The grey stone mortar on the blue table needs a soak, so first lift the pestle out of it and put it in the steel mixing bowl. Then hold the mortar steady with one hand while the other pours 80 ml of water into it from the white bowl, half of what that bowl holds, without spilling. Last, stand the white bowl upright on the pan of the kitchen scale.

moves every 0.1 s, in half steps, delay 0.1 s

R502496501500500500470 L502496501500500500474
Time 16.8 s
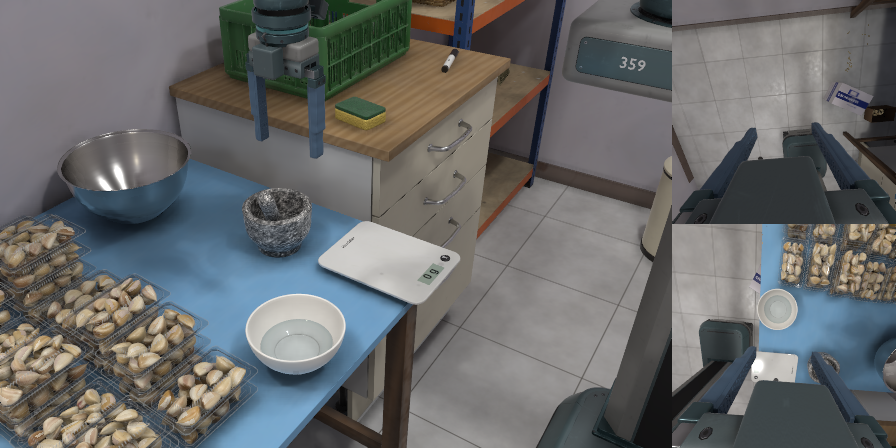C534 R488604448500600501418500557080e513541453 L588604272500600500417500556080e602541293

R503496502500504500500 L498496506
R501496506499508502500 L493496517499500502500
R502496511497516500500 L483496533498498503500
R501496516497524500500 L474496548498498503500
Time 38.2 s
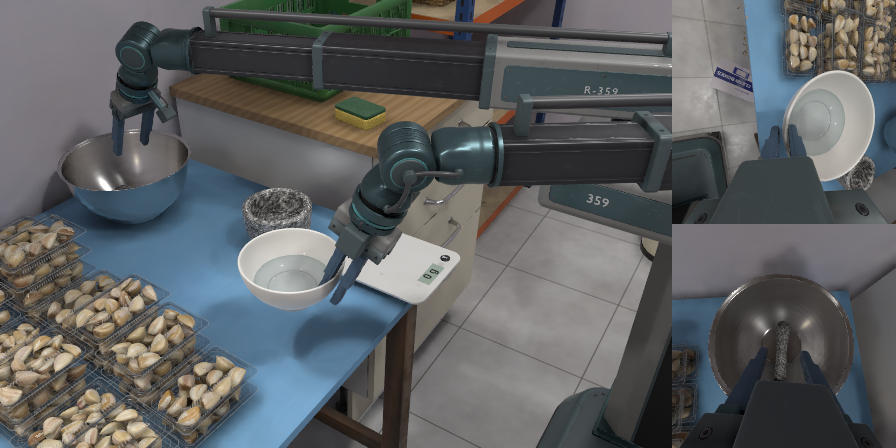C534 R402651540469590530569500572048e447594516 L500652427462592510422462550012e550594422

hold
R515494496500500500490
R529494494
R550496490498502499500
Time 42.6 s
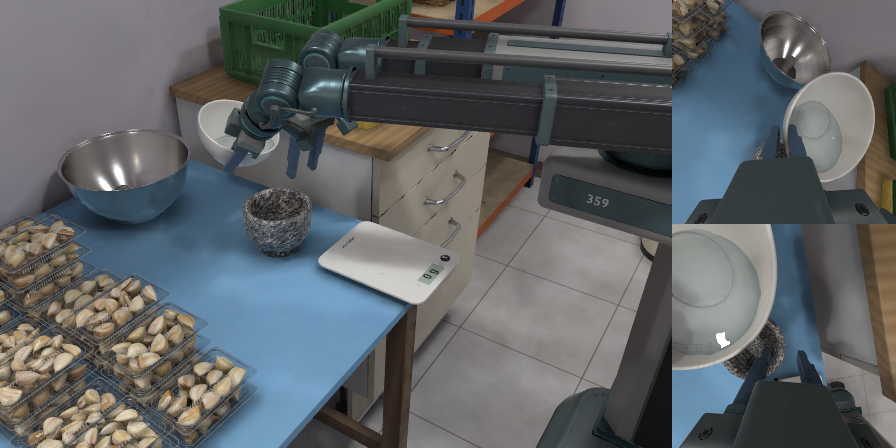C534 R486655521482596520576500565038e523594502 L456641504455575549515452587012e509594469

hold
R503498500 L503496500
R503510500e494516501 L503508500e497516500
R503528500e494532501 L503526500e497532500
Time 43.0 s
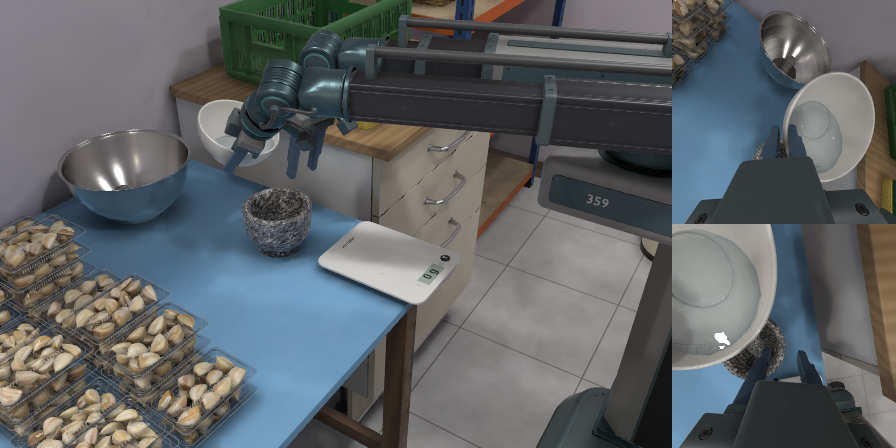C534 R486655521482596520576500565038e523595502 L456642504455575549514452587012e509595469

R501544498e493544502 L503542500e496544502
R501552498e492548504 L503548500e493548502
R503552500e492546504 L503548500e493546502
R503546500e496546502 L503540500e497546498
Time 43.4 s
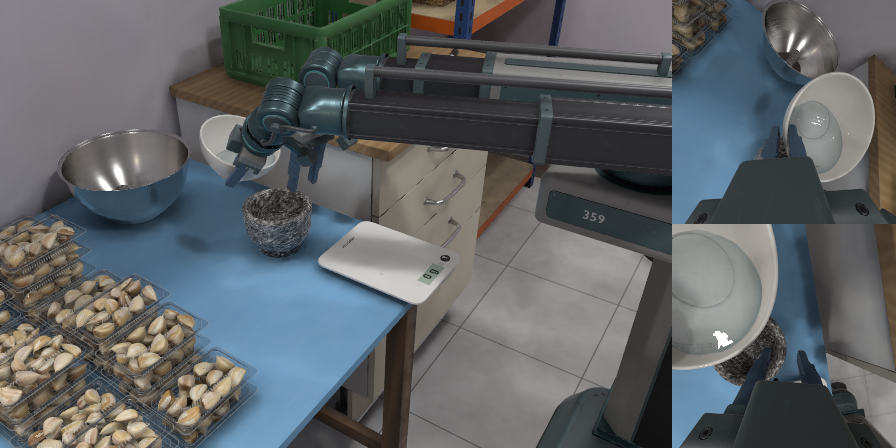C534 R486663521483597520576500565038e522602502 L456650504456576548514453587012e509602469

R503534500e498540499 L503528500e501540496
hold
R503498500500502500500
hold
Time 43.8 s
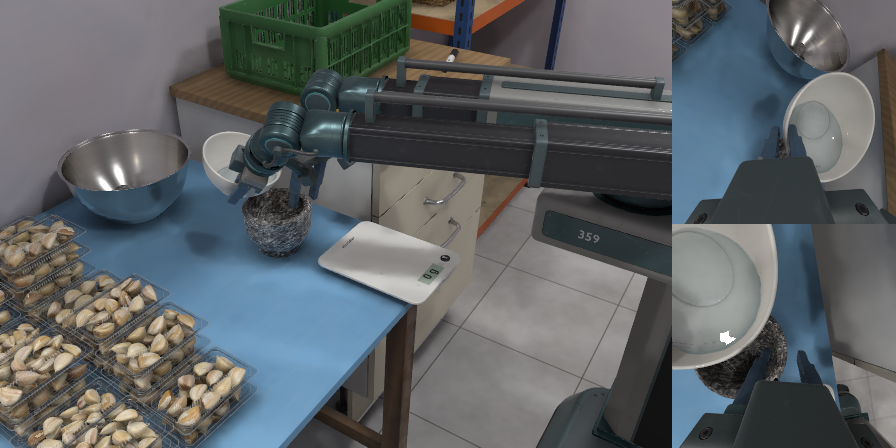C534 R486671521482596520576500565038e523610502 L456657504455575549515452587012e509610469

hold
hold
hold
hold
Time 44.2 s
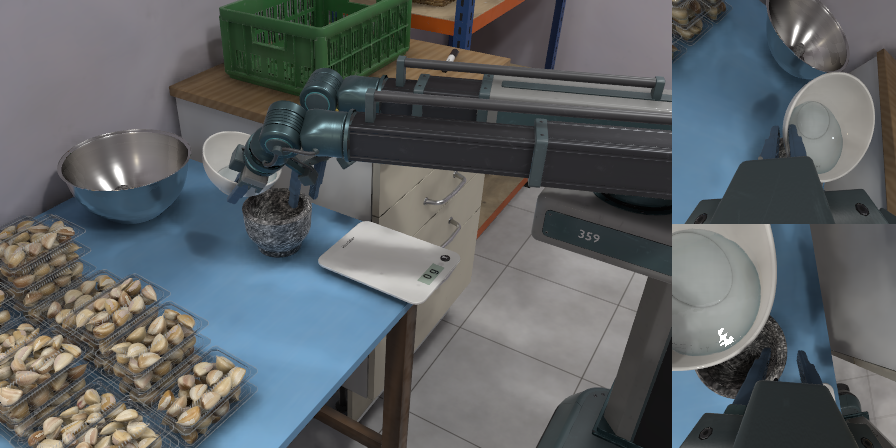C534 R487670521483596520576500565038e523610502 L456657504455575549515452587012e509610469

hold
hold
hold
hold
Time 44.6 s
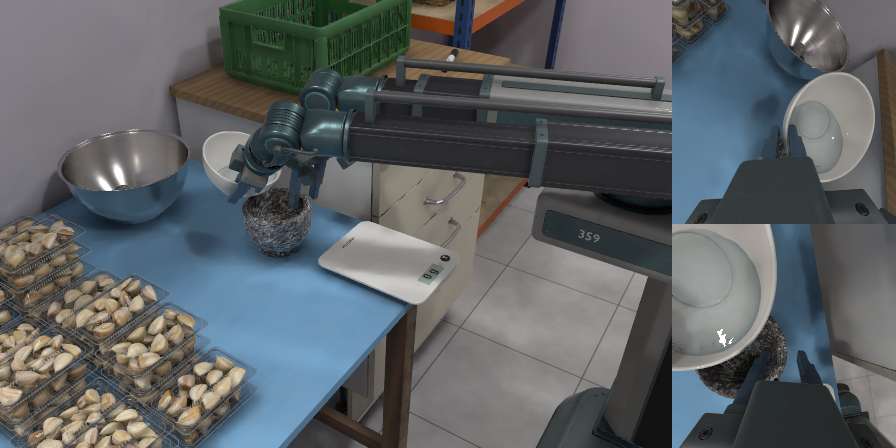C534 R487670521483596520576500565038e523610502 L456657504455575549515452587012e509610469

R499496502500498500462
R498496503498498499500
hold
hold
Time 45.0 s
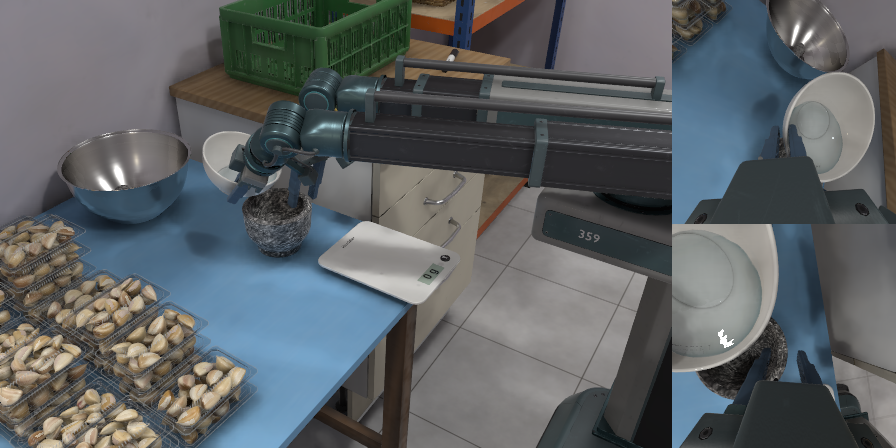C534 R486671521483597519576500565038e522610502 L456657504455575549515452587012e509610469

hold
hold
hold
hold
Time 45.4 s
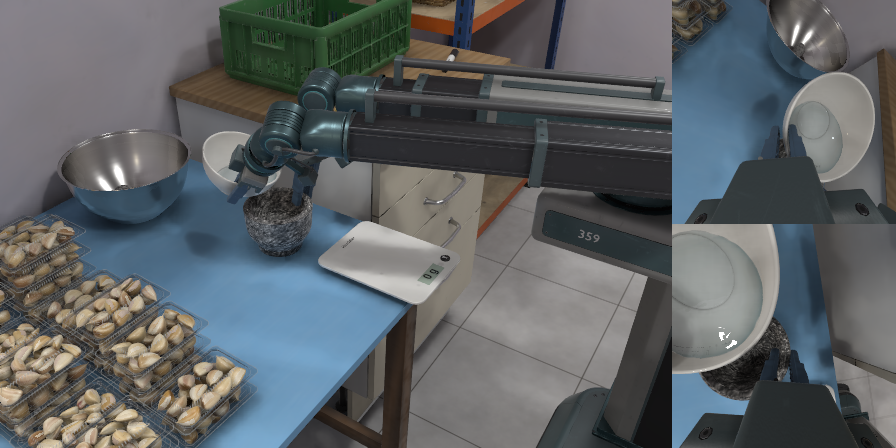C534 R486671521483597519575501566014e522610502 L456657504455575549515452587012e509610468

hold
hold
hold
hold
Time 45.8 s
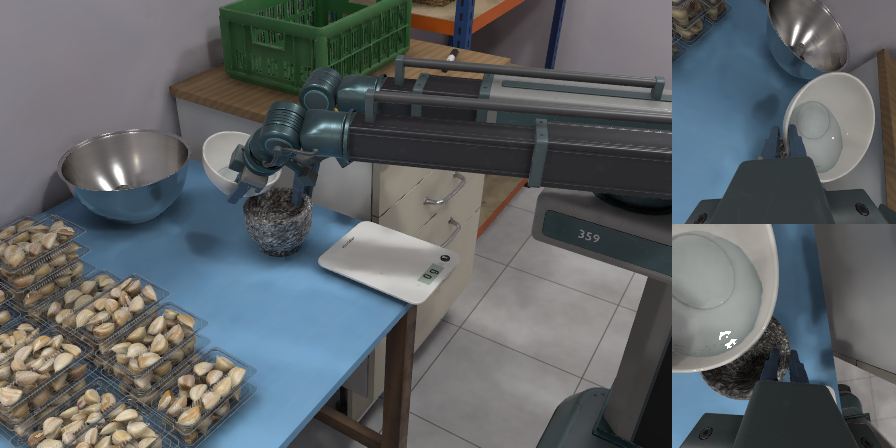C534 R486671521482597518575502566014e522610503 L456657504455575549515452587012e509610469

hold
hold
hold
hold
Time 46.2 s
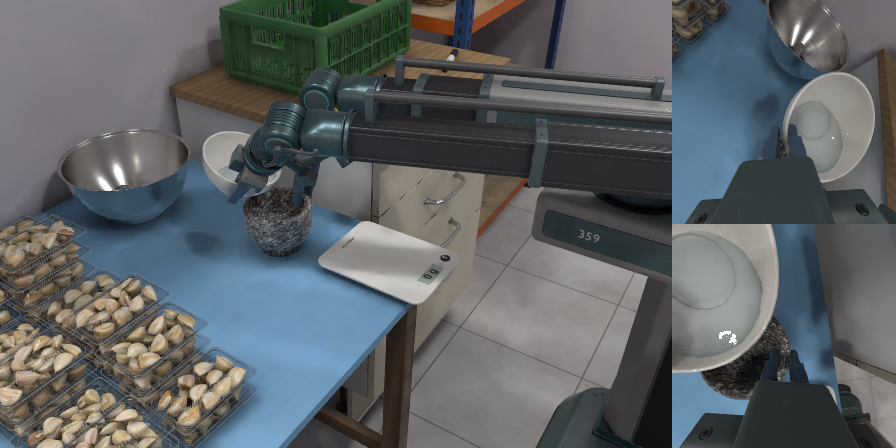C534 R486671521482597518575502566014e522610503 L456657504455575549515452587012e509610469

hold
hold
hold
hold
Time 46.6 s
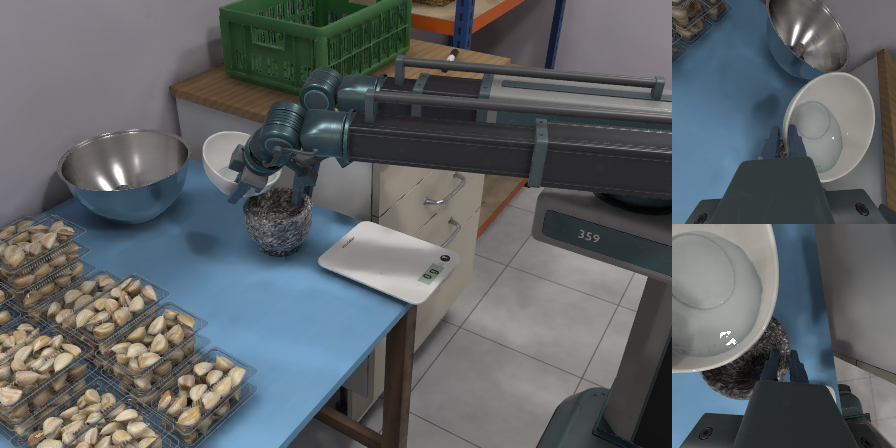C534 R486671521482597518575502566014e522610503 L456657504455575549515452587012e509610469

L501490498502504504500
L501486498502510507500
L501484496500514510500
L502484497499516512500
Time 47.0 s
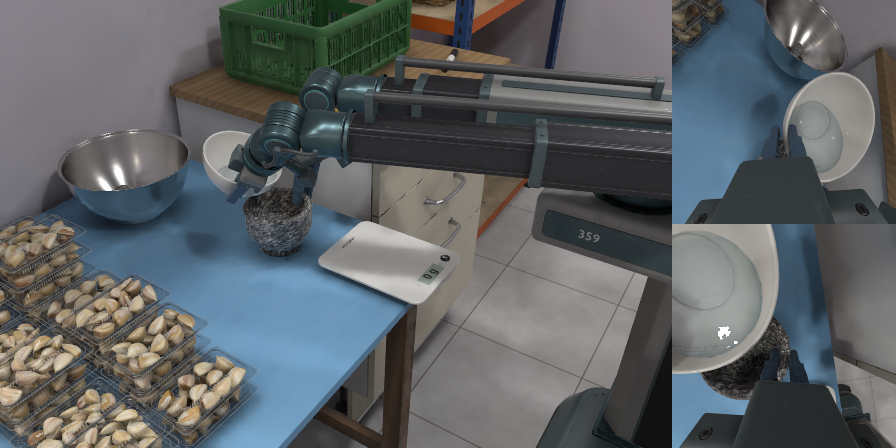C534 R486671521482597518575502566014e522610503 L455657504455574550518453586012e509610468

L502482497499516514500
L502482497498518516500
L498482499498518516500
L496482502499516514500
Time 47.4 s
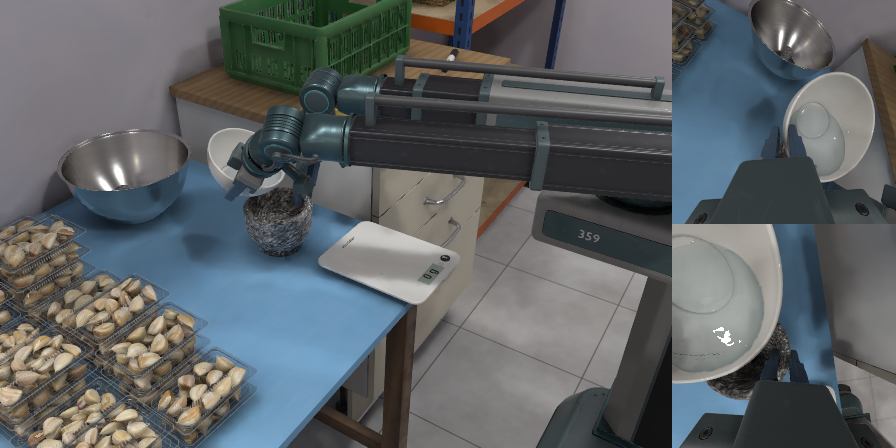C534 R486671521482597518575502566014e522610503 L455655503455571554533457584012e509610465

L494482501500512513500
L496484502499510512500
L497488500500506507500
L502490501502504504500
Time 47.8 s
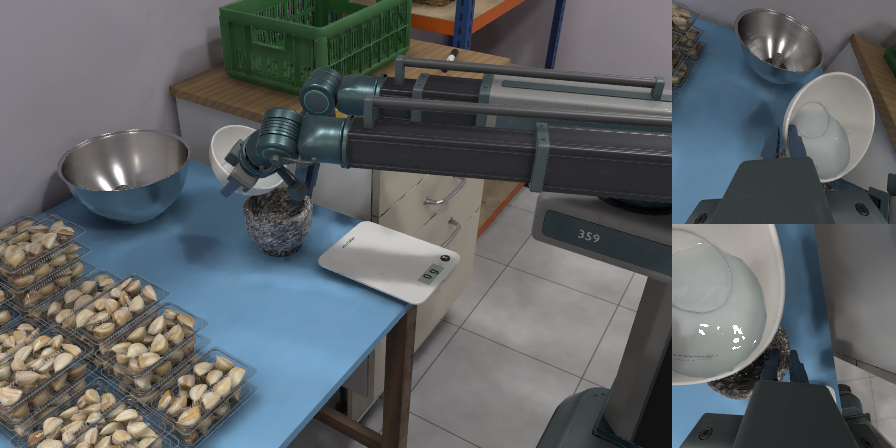C534 R486671521482597518575502566014e522610503 L454653504454568557546464581012e508610464

L503490500
L503490500502502501500
L502492501502502501500
L502492501502502501500
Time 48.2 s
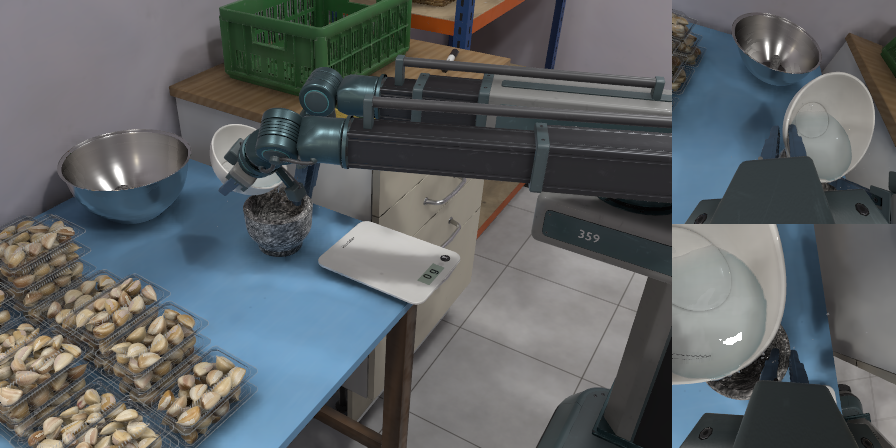C534 R486671521482597518575502566014e522610503 L453652504454567557548465580012e508610463

L502490501502502501500
hold
L501490498502502501500
L503490500502502501500
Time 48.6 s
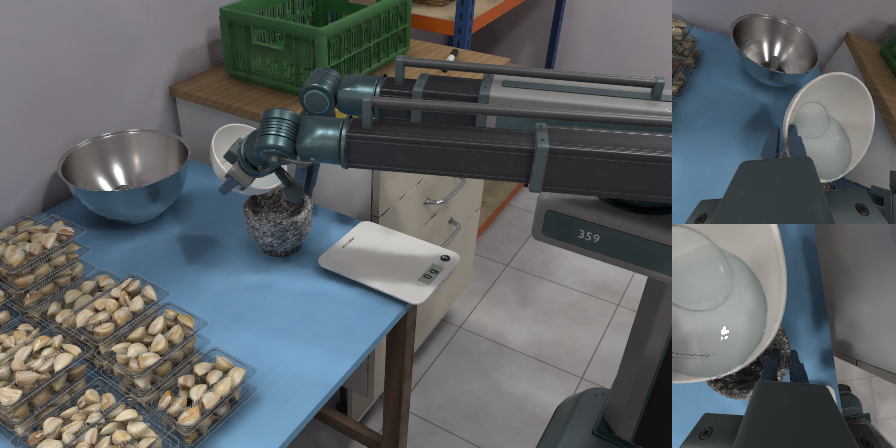C534 R486671521482597518575502566014e522610503 L453652504454567558549465580012e508610463

L502490501500502503500
hold
L502490501502502501500
L503490500502502501500
